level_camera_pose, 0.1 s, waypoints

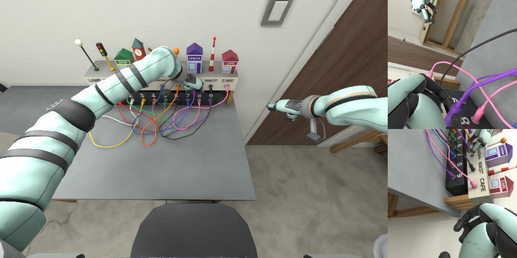R 315 375 309, 30 90 31, -72 0 70, 23, tips 13 15 90, 13 64 91, 5 37 62. L 4 385 440, 1 94 35, -100 0 2, 2, tips 13 -28 90, 15 -47 92, 5 -37 53. Base. Head 0 46. Camera 502, 0 83 55, 100 0 0
R579594327530590531428500570023t500500500i500500500m500500500 L501596360501594535400500502002t500500500i500500500m500500500 B500500500 E500500

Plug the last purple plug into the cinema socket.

R579594327529591531427500569023i500501500m500500499 L500597362501593536400500501000t503484492i504515490m500501501 E501500
